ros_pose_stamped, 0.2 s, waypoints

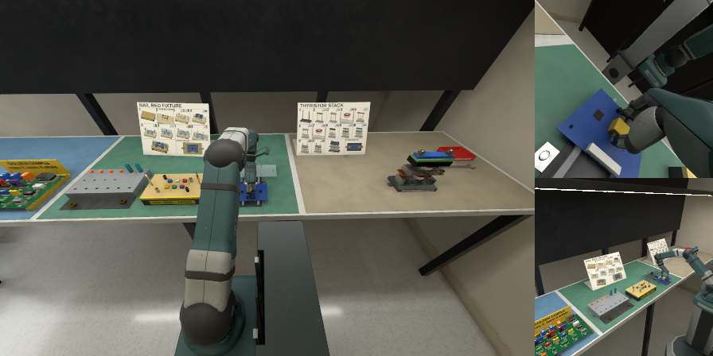R -3 -484 39, 9 0 -100, -1 100 0, 22, tips 15 28 124, 21 64 126, 4 65 125. Base. Head -92 43. Camera -62 89 648, -2 -73 -68, -100 3 0
pose: {position: {x: -0.0026, y: -0.4844, z: 0.0391}, orientation: {x: -0.007, y: 0.999, z: 0.001, w: 0.046}}
gripper: {position: 0.0217}
thumb: {thumb_x: 0.0152, thumb_y: 0.0282, thumb_z: 0.1240}
index: {index_x: 0.0212, index_y: 0.0644, index_z: 0.1256}
middle: {middle_x: 0.0041, middle_y: 0.0653, middle_z: 0.1250}
base: {forward: 0.0000, left: 0.0000, turn_left: 0.000}
head: {pan: -1.600, tilt: 0.752}

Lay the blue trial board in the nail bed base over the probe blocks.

pose: {position: {x: -0.0021, y: -0.4852, z: 0.0669}, orientation: {x: -0.049, y: 0.996, z: -0.011, w: 0.078}}
gripper: {position: 0.0070}
thumb: {thumb_x: 0.0163, thumb_y: 0.0391, thumb_z: 0.1213}
index: {index_x: 0.0206, index_y: 0.0565, index_z: 0.1235}
middle: {middle_x: 0.0042, middle_y: 0.0628, middle_z: 0.1243}
